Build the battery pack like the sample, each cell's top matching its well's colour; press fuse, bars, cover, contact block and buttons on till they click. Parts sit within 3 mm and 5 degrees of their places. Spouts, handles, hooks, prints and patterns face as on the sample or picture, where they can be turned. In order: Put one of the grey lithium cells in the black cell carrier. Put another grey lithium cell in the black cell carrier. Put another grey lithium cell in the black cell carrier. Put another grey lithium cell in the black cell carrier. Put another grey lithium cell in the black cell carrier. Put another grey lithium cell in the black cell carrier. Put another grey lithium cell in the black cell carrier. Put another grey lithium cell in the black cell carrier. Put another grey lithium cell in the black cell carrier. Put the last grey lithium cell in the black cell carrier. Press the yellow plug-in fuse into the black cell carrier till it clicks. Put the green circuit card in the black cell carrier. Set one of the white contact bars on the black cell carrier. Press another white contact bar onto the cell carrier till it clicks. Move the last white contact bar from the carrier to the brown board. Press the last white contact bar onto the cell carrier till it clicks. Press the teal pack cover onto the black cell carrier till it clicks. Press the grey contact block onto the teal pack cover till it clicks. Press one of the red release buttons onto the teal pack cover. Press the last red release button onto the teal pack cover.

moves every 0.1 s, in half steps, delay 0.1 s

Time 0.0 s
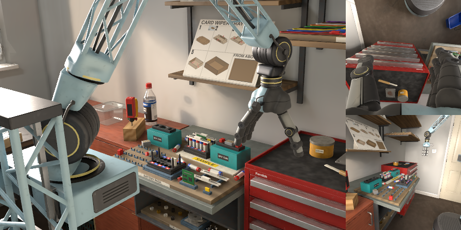C517 R570609533499600500425499566152t500408676i530590678m500590678r470590678e494465489

hold
Ri500503499r500503499
Ri500513494r500513494
Ri500520490r500520490
Ri500528482r500528482
Ri500522485r500522485
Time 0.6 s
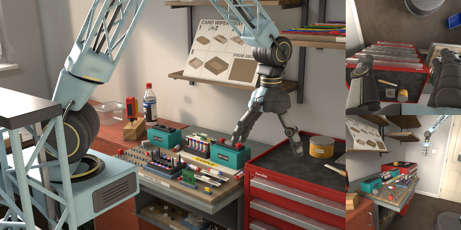C517 R570609534499600500425499566152t500408676i530605672m500590678r470605672e494465489

Ri500515489r500515489
Ri500508494r500508494
hold
hold
B501500504
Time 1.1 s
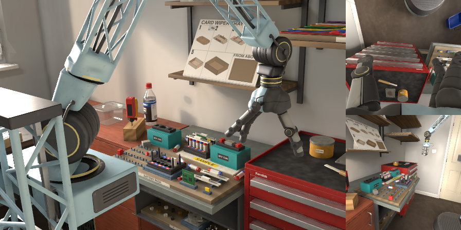C517 R570609534499600500425499566152t500407676i530624657m500590678r470624657e494465489

B505500513
B510500526
R500500504 B514500539
B518501551
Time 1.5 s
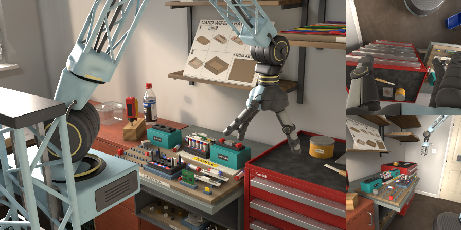C517 R569609540499600500423499563152t500407676i530623658m500590678r470623658e495465493

R497500503 B521501560
B523501565
B525502569
B526502572
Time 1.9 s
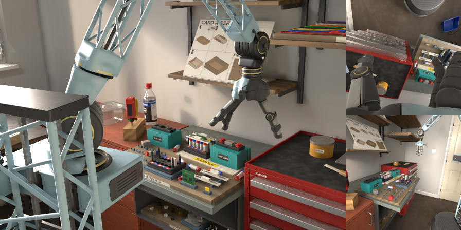C517 R561609571499600500413499549152t500407676i530623658m500590678r470623658e496465511

B526502570
B524502566
B522501560
B519501551
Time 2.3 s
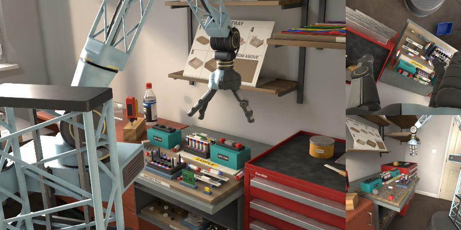C517 R544609606499600499405499530152t500407676i530623658m500590678r470623658e493465534

B515501542
B511501531
R502498496 B506500517
R504498495
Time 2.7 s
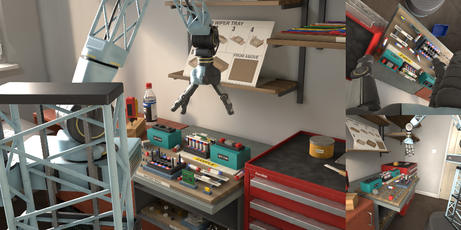C517 R530609626499600499402500517152t500407676i530623658m500590678r470623658e489465548

R503500497
hold
hold
hold
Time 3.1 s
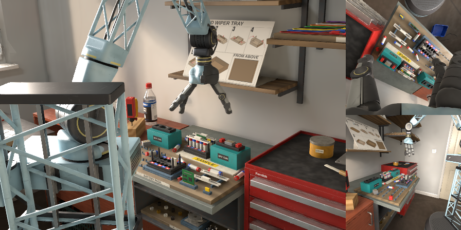C517 R529609627499600500401499516152t500407676i530623658m500590678r470623658e489465549

hold
R505530504497508501500t500501500m500499500
R511564509497518501500t500505500m500495500
R520594515497526503500t500508500m500492500
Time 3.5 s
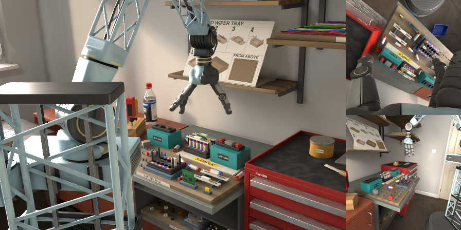C517 R529611627499600499402499519152t500408676i530623658m500590678r470623658e490466550

R524608514495530502500t500510500m500490500
R522616515495532502500t500511499m500490499
R521618517495532502500t500509499m500490499
R522620515495532502500t500507500m500490500
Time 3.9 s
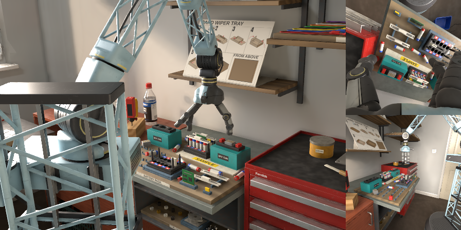C517 R534633630496600495408498539137t500418676i530623658m500579678r470623658e502478564

R523618513496532500500t500506500m500489500
R518610514496528500500t500506500m500489500
R513598512497524501500t500507500m500488500
R509578506500518500500t500508500m500489500
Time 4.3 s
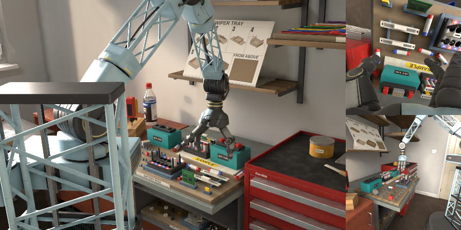C517 R538658633493599492419499559116t500426676i530623658m500566678r470623658e512495579

R506556502500512500500t500508499m500488500
R501528503500506500500t500509500m500489500
Rt500509500m500495500
Rt500509500m500496500
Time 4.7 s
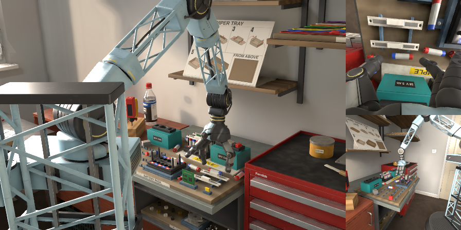C517 R539671634491599491426499567093t500435676i530623658m500552678r470623658e516504585

Rt500509500
Rt500509500
Rt500501500i500501499m500493500r500501499
Rt500514499i500498501m500474496r500498501
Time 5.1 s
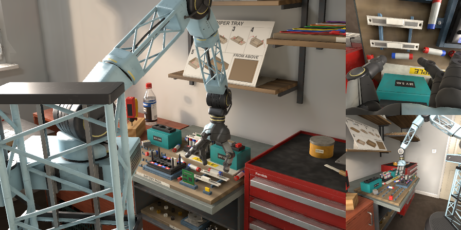C517 R539671634492599492426499567081t500444676i530623658m500549678r470623658e516504585

Rt500501500i500501498m500501500r500501498
R500502500t500503500m500503500
R501510498i500505496m500514502r500505496
R502520496
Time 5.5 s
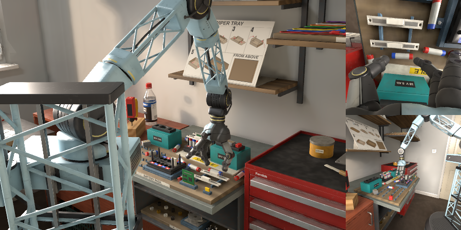C517 R539671634492599492426499567068t500450676i530619662m500541678r470619662e516504585

R502526496
R501526498t500502500i500504496m500497500r500504496
R501518498t500505500m500495500
Ri500502498r500502498
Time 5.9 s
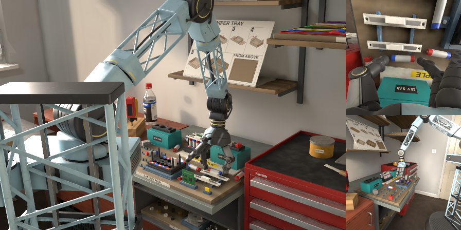C517 R539676634492599492426499567074t500450676i530623659m500547678r470623659e517508587

Rt500505500m500495500
R500502500t500505500m500495500
Rt500505500m500495500
Rt500505500m500494500
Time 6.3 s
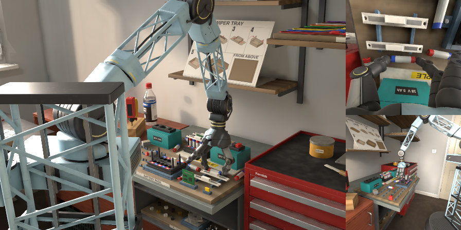C517 R540677634492599492426499567064t500454676i530621660m500542678r470621660e518508587

Rt500501500m500499500
Rt500507499i500502498m500489498r500502498
R499496497t500513497i500498502m500479495r500498502
R491472490501502498500t500519496i500494505m500471492r500494505
R482444480503508499500i500492506m500473493r500492506
R479432468503522499500t500519496i500491506m500472492r500491506
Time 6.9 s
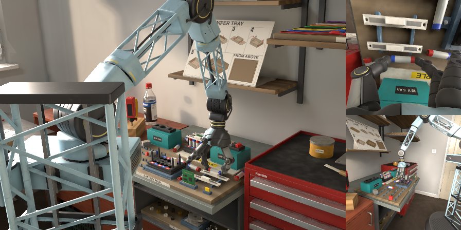C517 R539675633492599492426500567059t500457676i530619662m500539678r470619662e517506586

R477440461502538501500i500493505r500493505
R482456460502554501500i500492505r500492505
R485468462504564500500i500492505r500492505
R486478464504566500500
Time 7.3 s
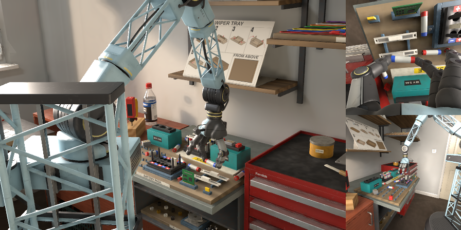C517 R535663625491600496447499585058t500457676i530610669m500539678r470610669e510493578

R490484466504566500500i500494503r500494503
R491488468504568500500i500495503r500495503
R491490468504568500500
R489492468504566500500i500496502r500496502
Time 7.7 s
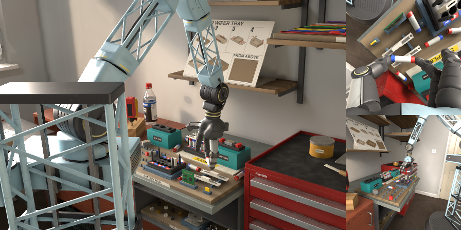C517 R532659618493600504495496600058t500457676i530601673m500539678r470601673e506486574

R491492468503566499500
R493492469503568499500
R492492471505568498500
R491494468505566498500i500498500r500498500
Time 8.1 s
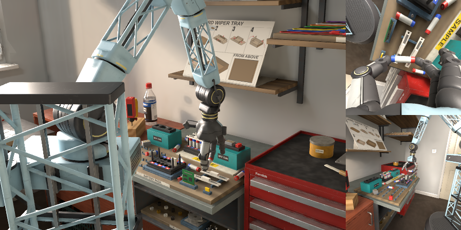C517 R531657612497599510544493589058t500457676i530597676m500539678r470597676e501481571

R493496469503566499500
R492498471503568499500
R494500472504568500500
R497502471504566500500
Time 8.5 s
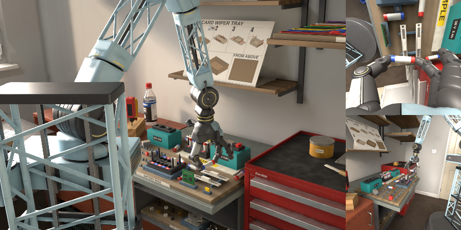C517 R529656605504599512582489556058t500457676i530595676m500539678r470595676e497478570

R499504471504566500500
R500510474504568502500
R502516473504568502500
R508520475503566503500
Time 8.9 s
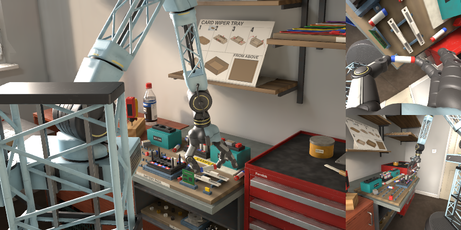C517 R529657599511599512599488508058t500457676i530595676m500539678r470595676e497478570

R510524476504566506500
R513532479504568506500
R517538479504566506500
R519538484503562508500
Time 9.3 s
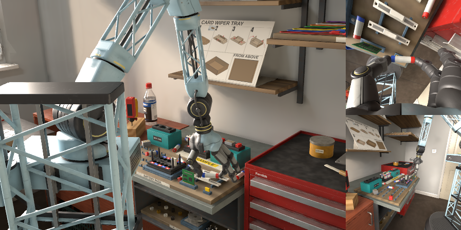C517 R532663594512599508590492458058t500457676i530595676m500539678r470595676e502481571

R519536484503556508500
R515530489502544505500
R512522492503530503500
R506510496502516501500
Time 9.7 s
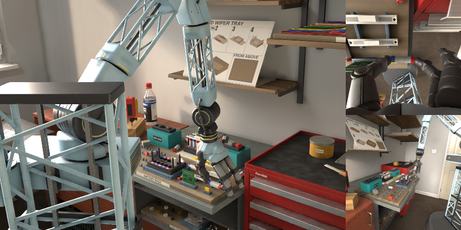C517 R535670591510599506566498425058t500457676i530595676m500539678r470595676e510488573

hold
R499498502500500500500
hold
R500500500
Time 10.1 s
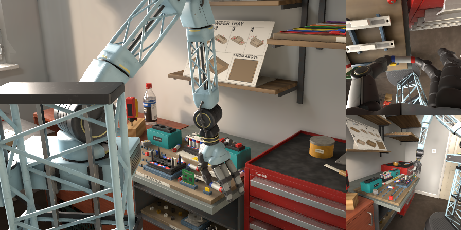C517 R536672590510599506560499420058t500457676i530595676m500539678r470595676e512489571

hold
hold
hold
R501508498
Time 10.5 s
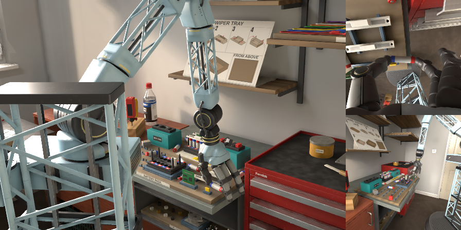C517 R536672590510599506560499420058t500457676i530595676m500539678r470595676e512489571

R503516497
R503518497e541518469
R503516499e538516470
R501510498502502501500e525512480
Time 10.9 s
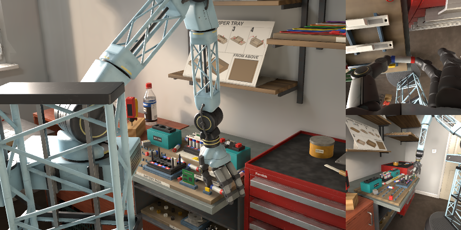C517 R537675590510599505560498420058t500457676i530595676m500539678r470595676e517492568

R500508500t500514497i500499501m500479495r500499501e515508489
R500506500500500500500t500505499i500499500m500493499r500499500e509506493
R500504500t500499500i500500499m500501500r500500499e507504494
Ri500501500r500501500e503502497
